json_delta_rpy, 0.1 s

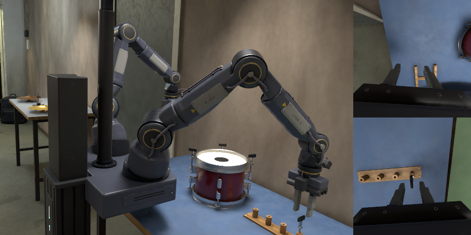R 419 -521 121, 0 0 -100, 0 -100 0, 34. L 421 240 252, -1 0 -100, -18 -98 0, 55. Base. Camera -455 -999 575, 58 79 -19, 81 -59 6

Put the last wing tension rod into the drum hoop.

{"right": {"position": {"x": -0.4, "y": 0.3, "z": -7.8}, "rotation": {"roll": -0.4, "pitch": -0.5, "yaw": 0.0}}}
